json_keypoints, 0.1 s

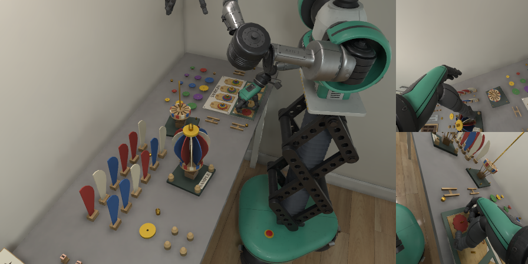R 250 -161 16, -1 6 -100, 87 48 2, 33, tips 16 14 108, 15 79 109, 6 44 72, -10 40 64, -22 39 58. L 499 -15 542, 0 0 -100, -100 0 0, 96, tips 15 12 123, 21 -106 124, 4 -106 125, -13 -107 122, -28 -104 102. Base. Camera 343 1046 975, 8 -73 -68, -99 -12 0
{"right": {"points": [251.6, -168.3, 135.7, 226.7, -174.0, 15.5, 272.9, -148.4, 16.3], "thumb": [16.0, 13.8, 108.1], "index": [15.5, 79.3, 109.0], "middle": [6.2, 43.9, 72.5], "ring": [-10.2, 40.2, 64.2], "little": [-21.8, 39.0, 58.0]}, "left": {"points": [499.6, -15.0, 661.6, 441.3, -15.1, 541.8, 557.3, -14.9, 541.5], "thumb": [15.1, 12.0, 123.1], "index": [21.1, -105.7, 124.2], "middle": [4.0, -106.2, 125.3], "ring": [-12.5, -106.9, 121.6], "little": [-28.1, -104.4, 102.2]}, "base": [0.0, 0.0, 0.000]}

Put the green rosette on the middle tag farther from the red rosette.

{"right": {"points": [259.3, -169.0, 153.2, 234.5, -174.6, 33.1, 280.5, -149.1, 33.9], "thumb": [15.5, 13.8, 109.1], "index": [15.5, 79.4, 110.0], "middle": [6.2, 43.9, 73.6], "ring": [-10.3, 40.3, 65.2], "little": [-20.8, 39.1, 58.9]}, "left": {"points": [499.7, -15.2, 661.6, 441.5, -15.2, 541.7, 557.5, -15.1, 541.5]}, "base": [0.0, -0.1, 0.000]}
